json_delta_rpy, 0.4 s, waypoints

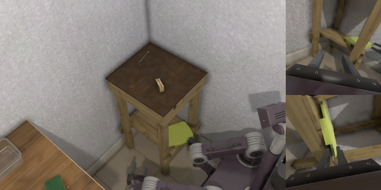R 429 -171 287, 93 -37 -9, 8 -4 100, 22. L 553 169 304, 51 -81 -31, -85 -53 0, 60. Camera -143 733 2053, 47 -43 -77, -74 -66 -8

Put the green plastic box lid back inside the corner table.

{"right": {"position": {"x": -5.3, "y": 1.8, "z": 0.9}, "rotation": {"roll": 1.1, "pitch": 2.8, "yaw": -0.6}}}
